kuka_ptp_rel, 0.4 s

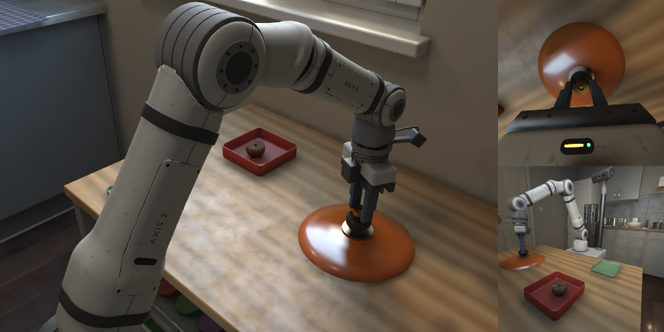R joints 6 25 96 0 59 -158, 600 -55 839, 1 0 -100, -47 -88 -1, 35. Torso joints 305. Base. Camera -74 -399 1404, 61 58 -54, 69 -73 0

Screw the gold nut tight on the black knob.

PTP_REL {A1 -0.07, A2 0.17, A3 -0.16, A4 -0.29, A5 0.18, A6 -5.00}
GRIP(15.0)
